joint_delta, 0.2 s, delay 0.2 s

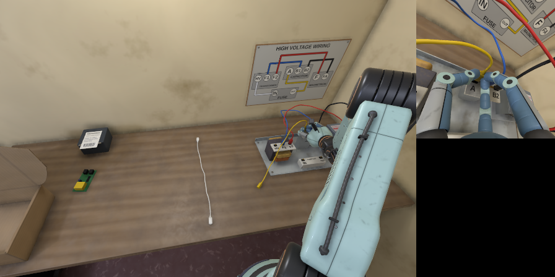R joints 69 49 105 136 54 -75, 337 -587 140, 76 -52 -37, -52 -84 11, 4, tips 0 -20 144, 3 2 145, -5 2 147. Torso joints 289. Base. Head -33 45. Camera 38 168 742, 59 -39 -71, -55 -83 0

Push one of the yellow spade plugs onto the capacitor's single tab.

R497516490506497494547t500535476i460477448m543477445 B500500500 E500500
